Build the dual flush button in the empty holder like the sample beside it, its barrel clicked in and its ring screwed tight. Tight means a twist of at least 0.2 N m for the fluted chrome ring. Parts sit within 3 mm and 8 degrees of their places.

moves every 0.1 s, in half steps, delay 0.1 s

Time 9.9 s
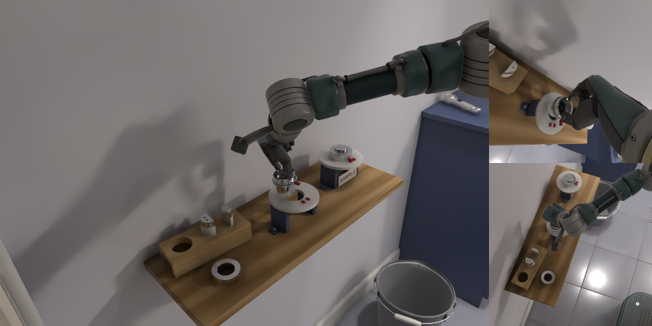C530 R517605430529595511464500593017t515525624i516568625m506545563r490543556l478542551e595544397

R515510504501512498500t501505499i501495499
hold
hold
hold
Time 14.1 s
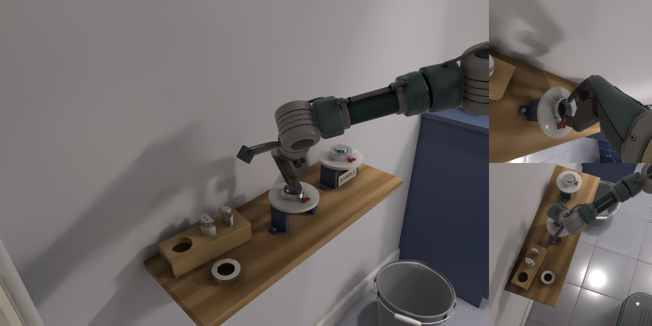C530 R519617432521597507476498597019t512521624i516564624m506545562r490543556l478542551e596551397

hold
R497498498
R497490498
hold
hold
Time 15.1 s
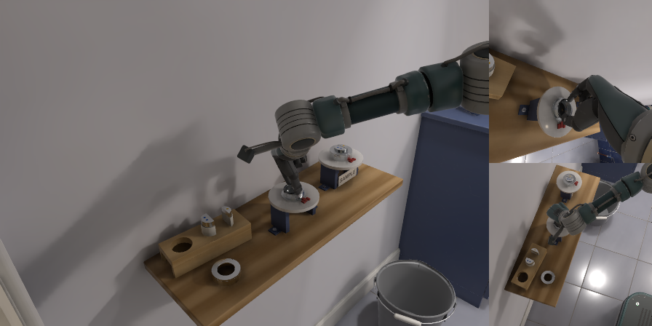C530 R519617432521597507475498597018t513522624i516565624m506544565r490542558l478542552e597551398

R498496499500500500500t502487501i499518501m500500506l501498506
Rt501493500i500508500m500500504r500500502
R501488496i500502500r500500502l500500502
R501476496t500507500i500497500r500500503
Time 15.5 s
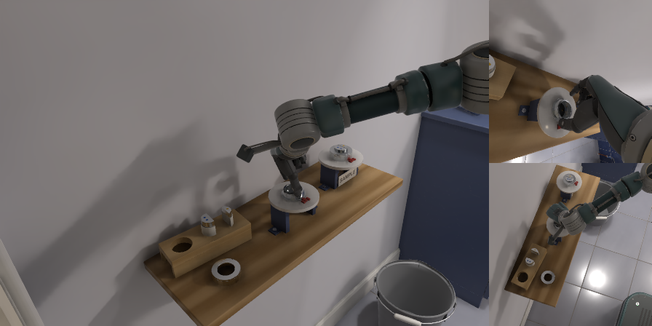C530 R519616432521597507475499597039t515510624i515584625m506544574r490540564l479539559e597550398

R498458496500498500500t500513500i500492500
R498448496501496498500t500513500i500488500e501472498
R490448493501486498500t500509500i500488500
R482460487502472497500t500501500i500496500m500500499
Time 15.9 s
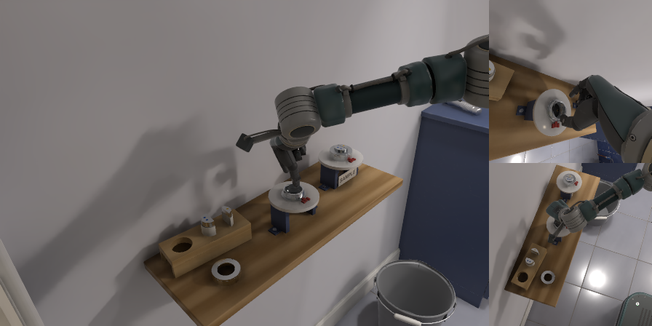C530 R519608432522597508473498596022t515522624i515574626m506544574r490540566l479539560e598545397

R473478482504456495500t501509498i501490498m500500497r500500498l500500498
R464492481505446494500t500501500i500498500m500499500r501500500l501500500
R460498477506440492500t500505499i500493499m500499500r500500499e500498500
R458500476506438492500t499497501i499502501m500500502r500500501l500500501e503494500
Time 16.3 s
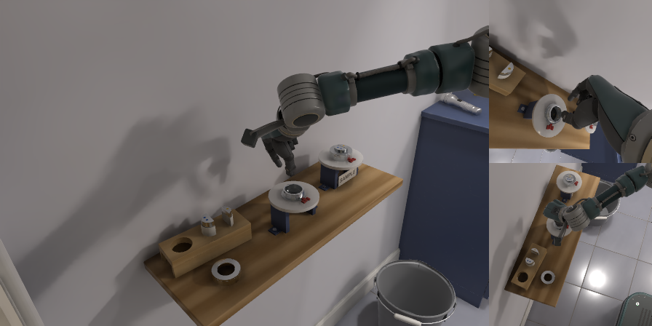C530 R512604429521596518440498580013t516527624i516567625m506543573r491540565l479539559e599544398

R459500474506438495500
R463502477506438495500
R463506477508438496500t500499500
R461508478508436499500
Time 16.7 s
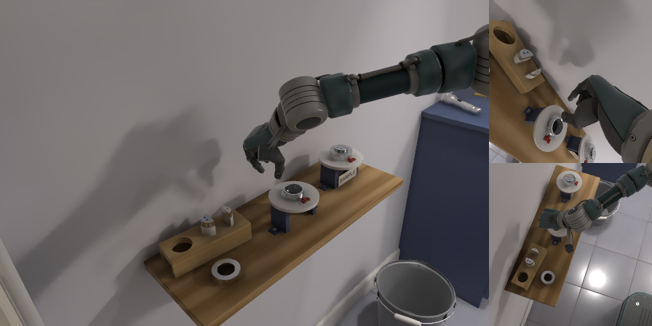C530 R505604426516594530415498552016t515525624i515568626m506543574r490540566l478539560e600544398

R463510477508436499500
R464508478508438499500e497506500
R464508478508438499500
R463508479508438499500
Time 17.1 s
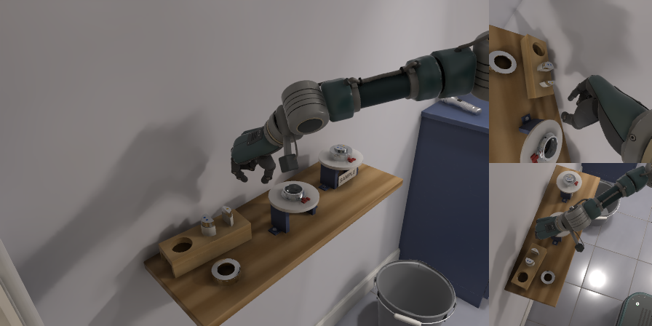C530 R496606422502592540401498511016t515525624i515568626m506543574r490540566l478539560e600546398

R463510479510438500500
R463510479510438500500
R464510481509438502500
R466510482508442503500
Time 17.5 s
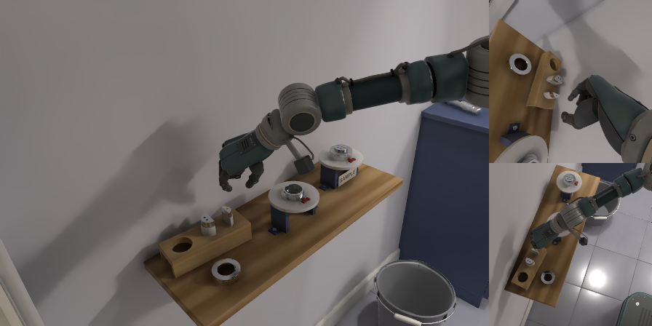C530 R487608418483589542407500463016t515525624i515568626m506543574r490540566l478539560e597551398

R475508486506456505500
R484506488506470502500
R493500492504484501500
hold
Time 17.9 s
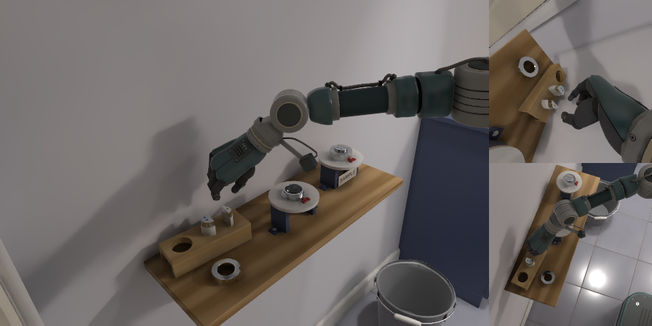C530 R483610417472587540418500443016t515525624i515568626m506543574r490540566l478539560e594558397

R500498497
hold
hold
hold
R501510498500502500500
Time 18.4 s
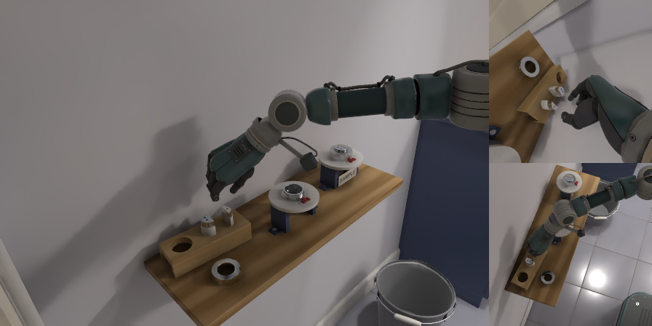C530 R483610417472587540418500443016t515525624i515568626m506543574r490540566l478539560e594558397

R500522500
R502534501498504499500e494514498
R502538501498504499500e492512497
R502534501500504500500
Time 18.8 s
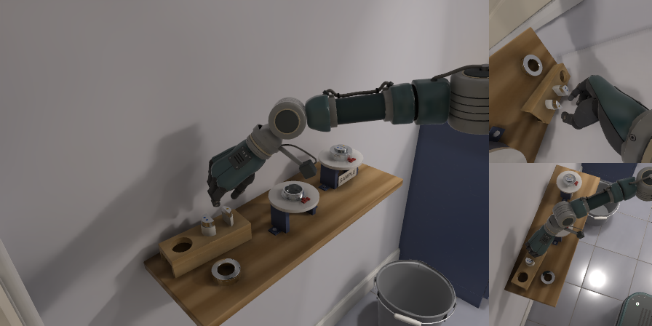C530 R483616417473588540417500444016t515525624i515568626m506543574r490540566l478539560e594560397

R501528498t500503500i500496500
R501520496t500505500i500494500
R500512497i500494500
R500506497t500504500i501494500
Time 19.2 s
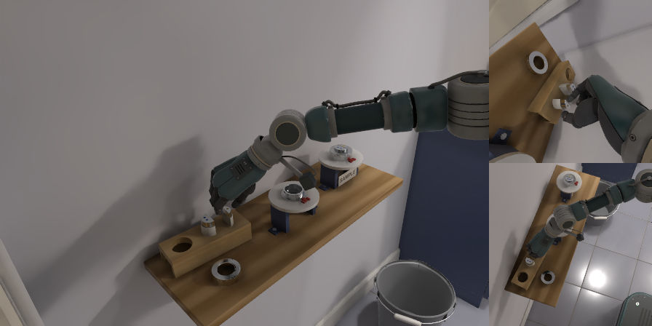C530 R483620418473587540416500445009t515529624i515564626m506543574r490540566l478539560e593562396

Rt500504500i501494500
Ri501494500
Rt500504500i501494500
Rt500504500i501494500
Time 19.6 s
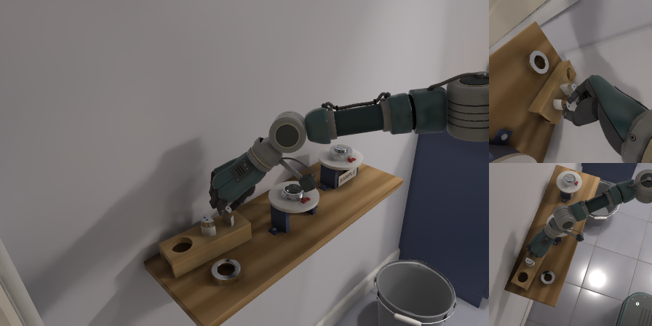C530 R483621418473587540416500445003t515532624i516558626m506543574r490540566l478539560e593562396

Rt500502499i500496498
Rt501506498i501492497m500500498r500500498l501500498
Rt501507497i501492496m500500497r500500497
Rt500509498m500500497l501500497
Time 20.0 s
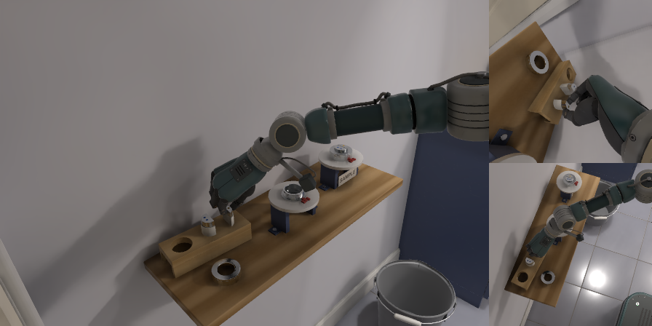C530 R483621418473587540416500445002t515533624i516556626m506544573r490540564l479539558e593562396

Ri501492498m500500497r500500497
Rt500508498m500500497r500500497l500500497
Rm500500497r500500497
hold
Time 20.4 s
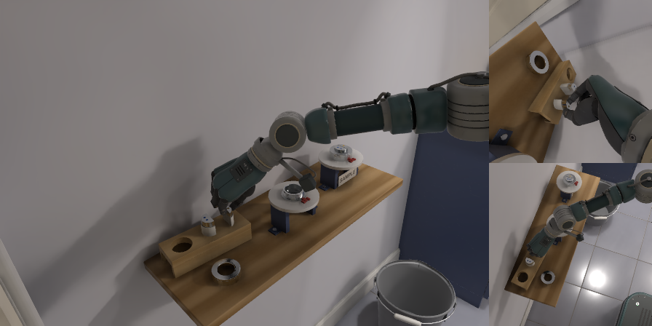C530 R483621418473587540416500445002t515534624i516556626m506544569r490540561l479539555e593562396

R500492497m500500497r500501498l500501498
R500484497
R500466497
R501450496m500501498r499501498l500501499
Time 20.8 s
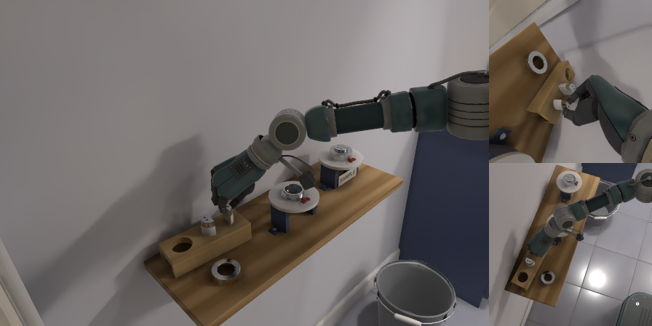C530 R483618418473588540416500445002t515533624i516556626m506544566r490541559l479540553e594561396

R501434496
R502428497
R510428500e509464504
R524430505501498498500e519462504
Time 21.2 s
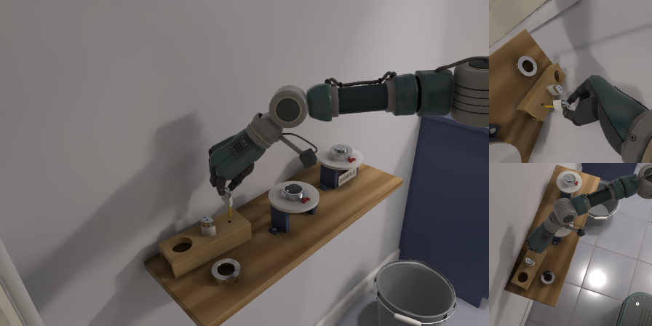C530 R484605418473587540416499445002t515533624i516556626m506545565r490542558l478541553e595554397

R545436514501496498500
R567442521500494500500
R587452528500492500500
R597470531501490498500e582496507
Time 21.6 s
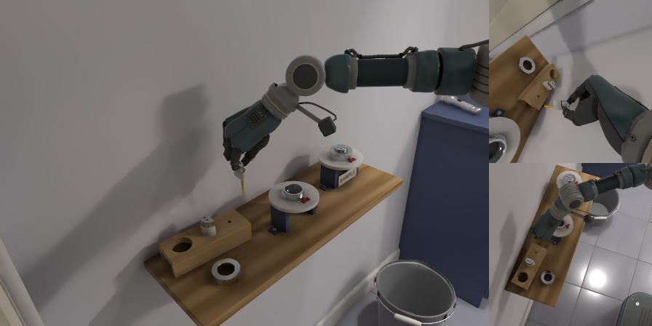C530 R496593422472587540419500442002t515533624i516556626m506545565r490542558l478541553e607550399

R600486531501490498500
R599498532500490497500
R589510528498492499500
R569524522500494500500
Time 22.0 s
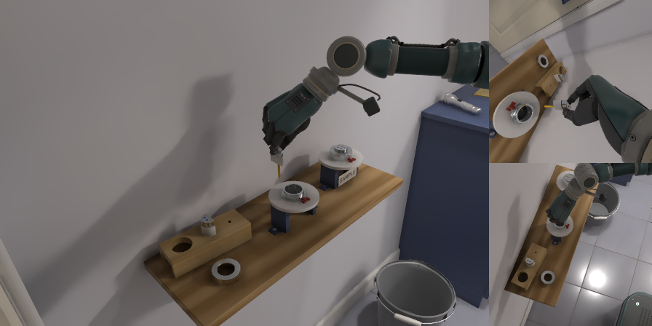C530 R518592429469587538423500436002t515533624i516556626m506545565r490542558l478541553e623552399

R543534513501496498500
R519542504e511516498
R504538498e503510500
R501530496
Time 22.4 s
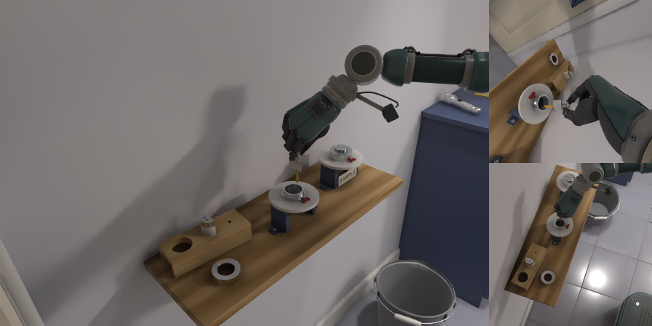C530 R522600431470588538424501435002t515533624i516556626m506545565r490542558l478541553e628555399

R501518496
hold
hold
hold
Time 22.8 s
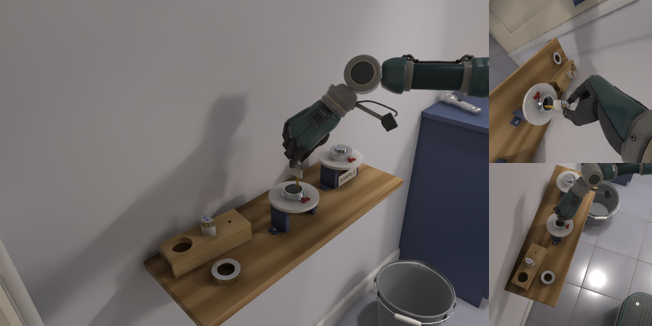C530 R522602431470588538424502435002t515533624i516556626m506545565r490542558l478541553e628556399

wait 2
R498500499499500502500
R499504502496498502500
R500508503495498504500
R502508504495498504500
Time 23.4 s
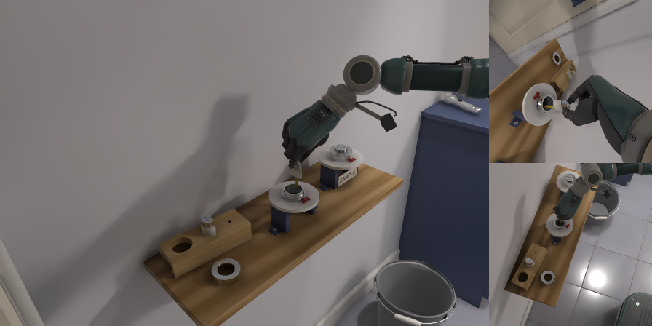C530 R522603431468588535424499435002t515533624i516556626m506545565r490542558l478541553e627557399

R503508502
R502510501497500500500
R500510497t502507498r500501500
R498510496
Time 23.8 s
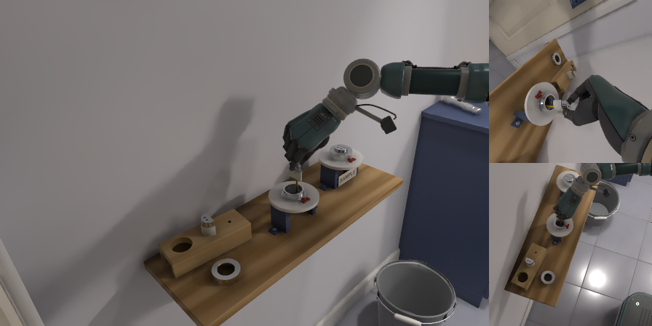C530 R522605432467588533424497435002t515533624i516556626m506545565r490542558l478541553e627559399

R500510497
R500510497
R500510497
R501510496
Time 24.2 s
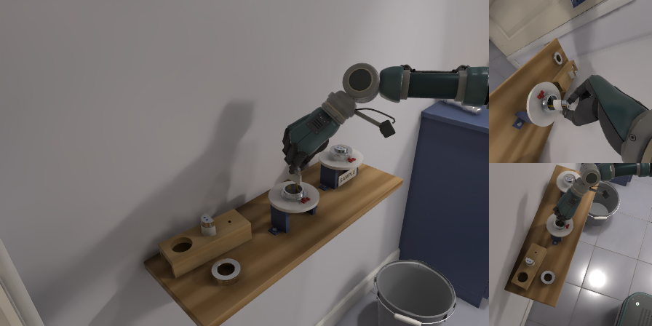C530 R522607432467588533424497435002t515533624i516556626m506545565r490542558l478541553e627560399

R501514496
R500498497
R498486499
hold
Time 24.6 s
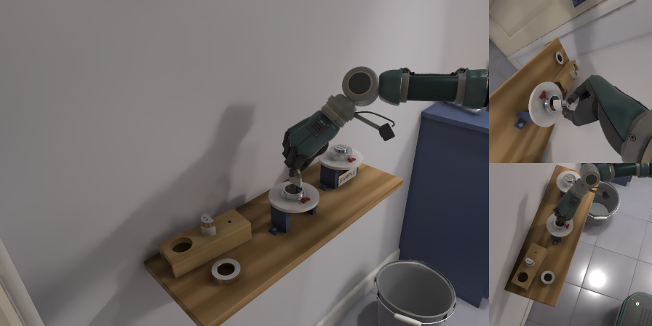C530 R522607432467588533424497435002t516533624i516556626m506545565r490542558l478541553e627560399

hold
hold
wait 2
R500494497
R500492497500498500500
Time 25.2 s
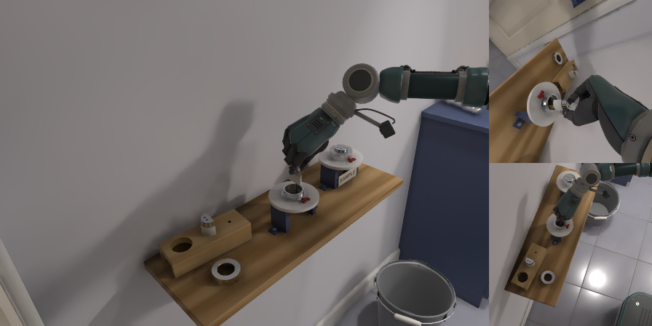C530 R522607432467588533424497435002t516533624i516556626m506545565r490542558l478541553e627560399

R500492497500494500500
R501500496501492498500
R500506497
R500510497
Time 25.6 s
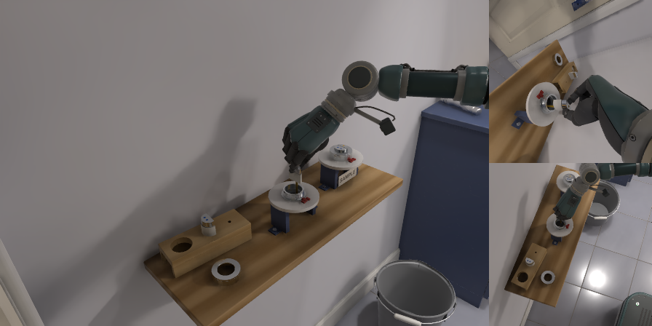C530 R522607432467589532427497432002t516533624i516556626m506545565r490542558l478541553e626560399

R500510497t500507498
R501510496
R500510497
R500510497
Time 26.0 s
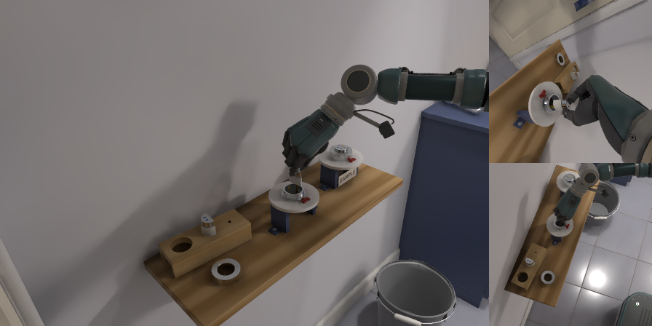C530 R522609432467589532427498432002t515533624i516556626m506545565r490542558l478541553e626561399

R500510497
R500510497
R500510497
R500510497
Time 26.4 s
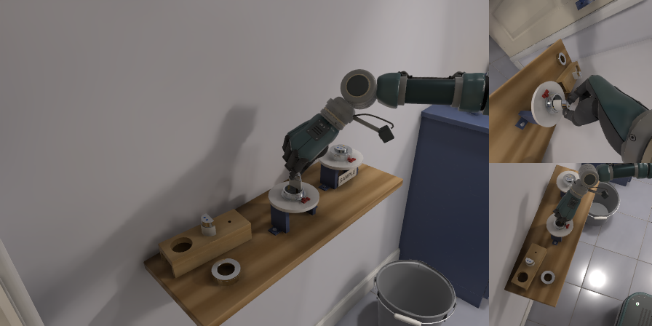C530 R522611432467589532427498432002t515533624i516556626m506545565r490542558l478541553e626562399

R501510496499500502500
R501512496
R501512498
R502512497
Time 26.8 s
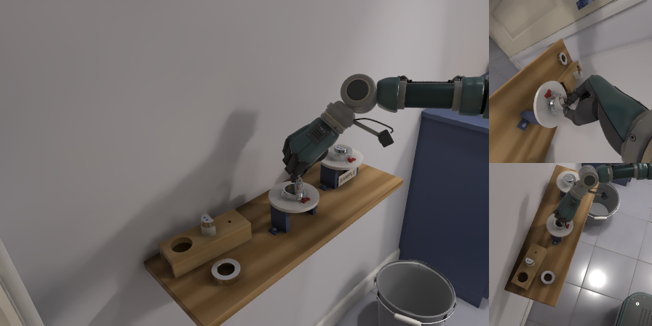C530 R522614433466588532427497432000t514537623i517552625m506545565r490542558l478541553e626564399

R501496496500500500500t503504499i501495498
hold
Rt503505499
hold
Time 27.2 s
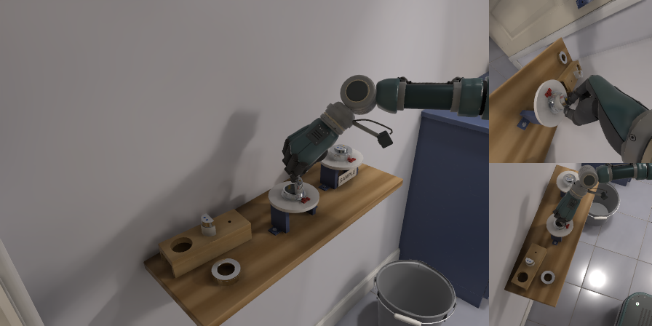C530 R522613433466588532427496432000t515537623i517551625m506545565r490542558l478541553e626564399

hold
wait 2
R501496496
R500494497
R498494499496504499500
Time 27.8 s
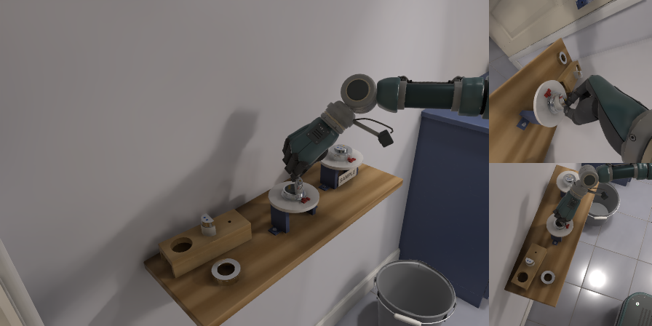C530 R522613433466588532427496432000t515538623i517551625m506545565r490542558l478541553e626564399

R498496499491506496500
R500498500489508494500t500502500i500497499
R500498500489508494500t500500501i500499500m500499501r500500501
R500500500489508494500m500499502l501500501
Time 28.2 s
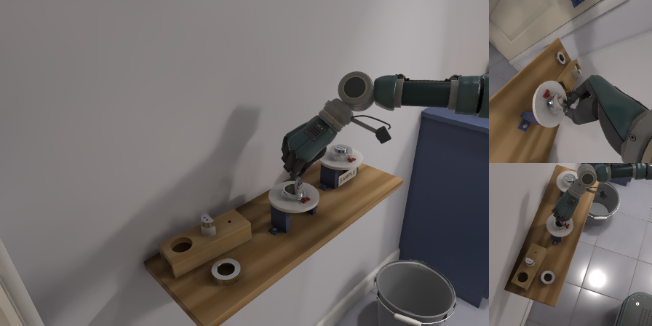C530 R522612433470592527423494436000t516538624i517552625m506544565r490542558l478541553e624563399

R500500500488508493500i500497499r500499502l501499502
R499500502489508492500t500502499m500500502
R499500502490510493500
R499500502490510493500
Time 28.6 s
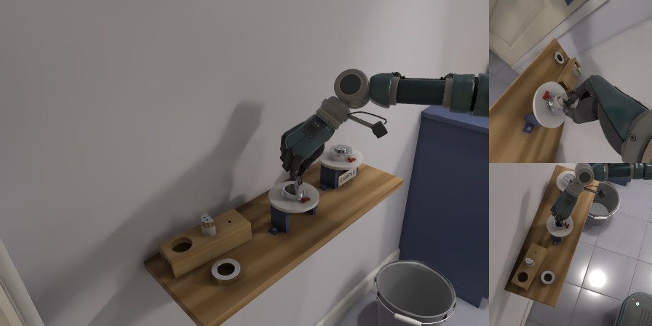C530 R522613434476595522419493441000t516539623i517551625m506544567r490541560l479540554e621563399

R500500500489508494500
R499500502489508494500i501496499
R499502502489508494500
R500502503489508494500
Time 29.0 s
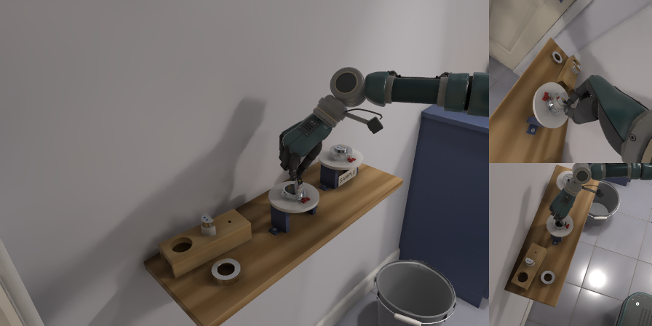C530 R522613434481597515416492447000t516540623i517551625m506544568r490541560l479540554e618562399

R500502500489508494500
R501504498
R501510498
R504512498500500500500t500502500i500496499
